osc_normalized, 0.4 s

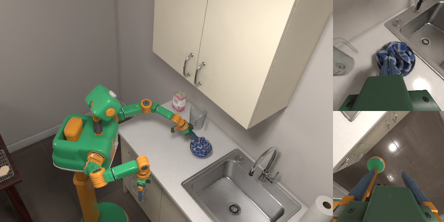R 347 -252 263, 0 0 -100, 0 -100 0, 80. L 600 274 120, 64 11 -76, 18 -98 1, 3. Camera 493 -1044 1597, -6 72 -69, 99 14 7

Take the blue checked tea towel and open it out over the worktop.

[0.000, 0.000, 0.000, 0.000, 0.000, 0.000, -1.00, 0.000, 0.000, 0.000, 0.000, 0.000, 0.000, 0.89]
